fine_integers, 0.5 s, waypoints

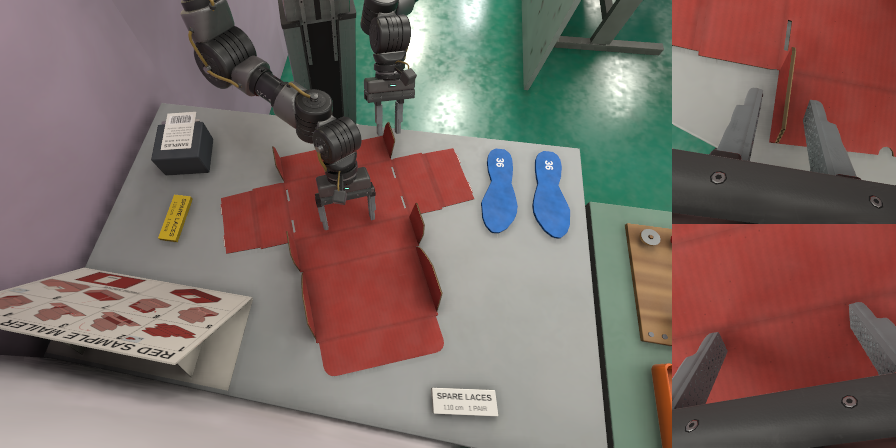R 522 -14 27, 41 2 -91, 6 -100 1, 100. L 316 121 64, 57 -7 -82, 1 -100 9, 35. Base. Camera 866 -50 798, -40 1 -92, 15 99 -6
52184,-1403,2679,-30654,-943,-6511,10009,31634,12134,6445,29204,487,9143,3482,0,0,0

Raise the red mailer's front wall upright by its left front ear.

52488,-1244,1121,-30637,-955,-6509,10009,30832,12317,6041,29105,390,9521,1582,3,0,0
